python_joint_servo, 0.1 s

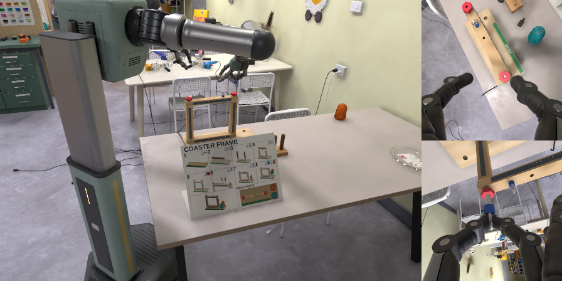R joints 71 70 -73 110 -57 -6 4, 588 -282 1153, 44 36 -82, -55 83 7, 0, tips 0 -8 145, 23 84 143, 0 1 146, -23 78 145. L joints 127 15 -120 125 -38 -8 -148, 469 -65 1222, 34 -38 -86, -93 -29 -23, 48, tips 0 33 145, 23 -103 129, 0 -32 147, -23 -103 129. Torso joints 930. Base. Camera -698 -935 1594, 74 46 -49, 53 -85 1
right.servo_j([1.239, 1.215, -1.265, 1.920, -0.997, -0.098, 0.062])
right.gripper.move(0.000)
right.move_thumb(0.000, -0.008, 0.145)
right.move_index(0.023, 0.084, 0.143)
right.move_middle(0.000, 0.001, 0.146)
right.move_ring(-0.023, 0.078, 0.145)
left.servo_j([2.212, 0.254, -2.092, 2.173, -0.672, -0.134, -2.579])
left.gripper.move(0.048)
left.move_thumb(0.000, 0.033, 0.145)
left.move_index(0.023, -0.103, 0.129)
left.move_middle(0.000, -0.032, 0.147)
left.move_ring(-0.023, -0.103, 0.129)
torso.move(0.930)
base.move(0.000, 0.000, 0.000)

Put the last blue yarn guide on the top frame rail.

right.servo_j([1.236, 1.116, -1.266, 1.926, -1.011, -0.088, -0.006])
right.move_thumb(0.000, -0.002, 0.142)
right.move_index(0.023, 0.090, 0.139)
right.move_middle(0.000, -0.008, 0.141)
left.servo_j([2.213, 0.254, -2.091, 2.174, -0.672, -0.135, -2.579])
left.move_thumb(0.000, 0.034, 0.145)
left.move_index(0.023, -0.102, 0.130)
